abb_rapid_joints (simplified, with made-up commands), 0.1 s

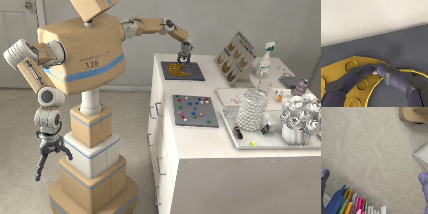R joints -47 138 12 79 -49 38 30, 405 -526 176, 0 0 -100, 0 100 0, 126, tips 0 -74 146, 0 74 147. L joints 64 83 -115 43 -53 -2 -83, 71 851 35, -31 46 -83, 83 56 0, 1, tips 0 10 146, 0 -8 147. Torso joints 624. Base. Camera 1188 -994 1071, -47 68 -56, 78 62 9
T_ROB_R: MoveAbsJ [-47.3,137.7,11.6,79.0,-48.5,37.7,29.6], v10, fine, tool0;
T_ROB_R: g_MoveTo 126.1;
T_ROB_R: Set_thumb [0.0,-74.4,146.1];
T_ROB_R: Set_index [0.0,73.6,146.7];
T_ROB_L: MoveAbsJ [64.1,82.7,-114.5,43.5,-52.5,-1.8,-83.1], v10, fine, tool0;
T_ROB_L: g_MoveTo 1.4;
T_ROB_L: Set_thumb [0.0,9.8,145.8];
T_ROB_L: Set_index [0.0,-8.2,147.0];
Set_torso [623.9];
Set_base [0.0,0.0,0.0];

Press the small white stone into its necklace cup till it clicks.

T_ROB_R: MoveAbsJ [-47.2,137.8,11.6,79.2,-48.6,37.7,29.6], v20, fine, tool0;
T_ROB_L: MoveAbsJ [62.0,81.5,-115.1,42.6,-50.9,0.0,-81.7], v100, fine, tool0;
T_ROB_L: g_MoveTo 0.4;
T_ROB_L: Set_thumb [0.0,6.4,144.9];
T_ROB_L: Set_index [0.0,-4.5,144.9];
